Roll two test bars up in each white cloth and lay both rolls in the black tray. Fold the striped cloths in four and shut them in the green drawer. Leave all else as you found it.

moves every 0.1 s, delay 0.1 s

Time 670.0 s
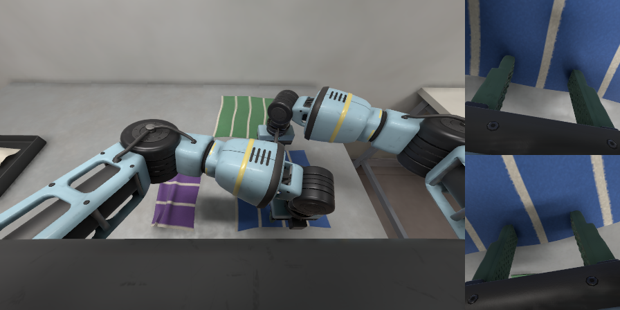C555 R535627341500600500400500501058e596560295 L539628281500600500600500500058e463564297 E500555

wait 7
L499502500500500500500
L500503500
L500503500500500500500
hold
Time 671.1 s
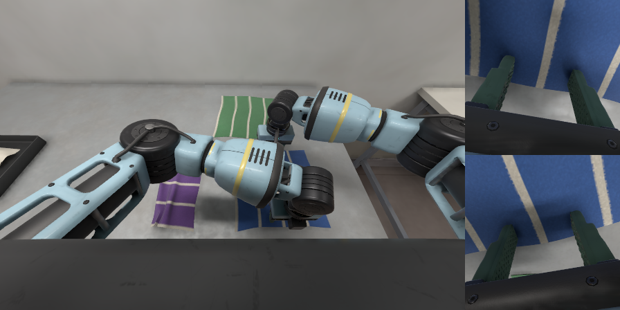C555 R535627341500600500400500501058e596560295 L538628281501600500600499500058e463564297 E500555

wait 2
R501504499500500500490 L500503500500500500490
R501504499500500500490 L500503500500500500490
hold
R500504500499500500503
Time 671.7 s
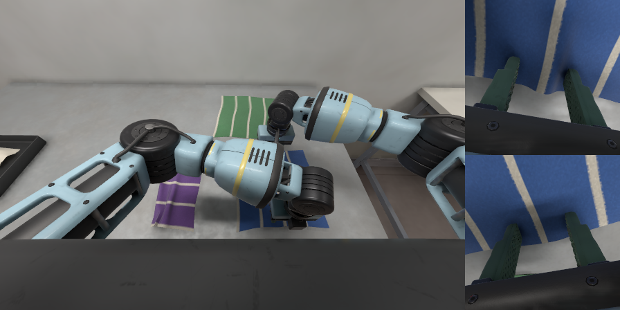C555 R535627341500600501400500500048e596560295 L538628281501600500600499500049e463564297 E500555

R500504500499500500494 L500503500500500500493
hold
hold
hold
R501504500500500500492 L500503500500500500493
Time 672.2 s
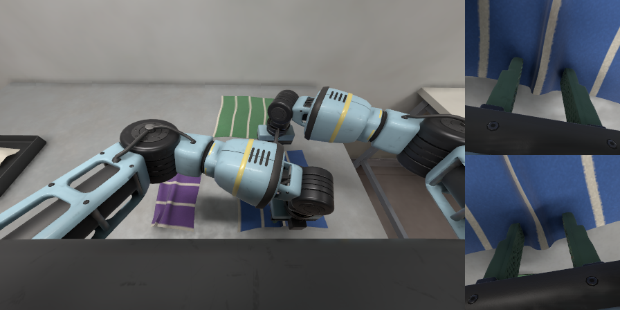C555 R535627341500600500400500500042e596560295 L538628281501600500600499500042e463564297 E500555

hold
hold
hold
R501505500499500500492 L500504500500500500492
